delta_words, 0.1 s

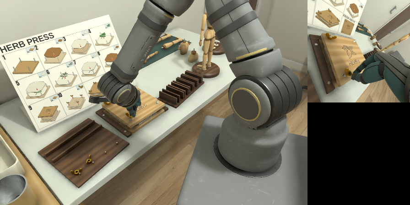R -75 510 606, 4 100 7, 30 -8 95, 0, tips 13 34 105, 15 44 105, 5 38 53. Base. Camera 586, -2 61 79, 100 2 0

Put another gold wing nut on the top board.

R down 2 tipaway 0t502510497i501491496m500500500 B500500500
